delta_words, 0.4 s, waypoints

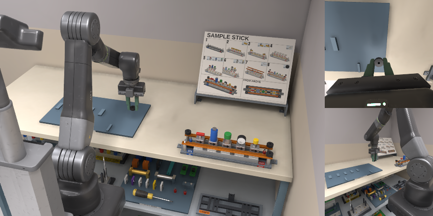R -139 840 1316, -1 100 0, 99 1 -16, 24. Base. Camera 933, -1 54 84, 100 1 0

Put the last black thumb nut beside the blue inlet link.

R right 77 up 2 near 68 ccw 43 close 11 B500500500
